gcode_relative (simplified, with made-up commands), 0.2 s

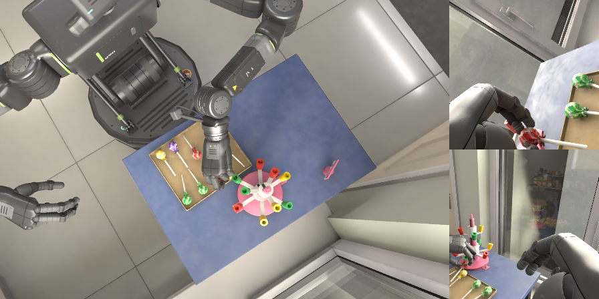R 401 -329 1063, 22 63 -74, 93 8 35, 47, tips 15 16 124, 23 77 126, 7 78 125, -10 40 66, -21 39 60. L 583 -38 885, 42 -3 -91, -57 77 -28, 20, tips 15 -29 124, 24 -63 126, 6 -64 125, -10 -42 56, -22 -41 51. Camera 667 -87 1899, -13 10 -99, 67 74 -1

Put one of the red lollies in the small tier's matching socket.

T1 G91 G1 X0.0 Y0.0 Z0.0 A0.0 B0.0 C0.0 S47.1
T2 G91 G1 X2.8 Y9.0 Z10.4 A-0.4 B-7.5 C2.8 S5.8
T2 M100 (thumb) 0.0 -1.0 0.0
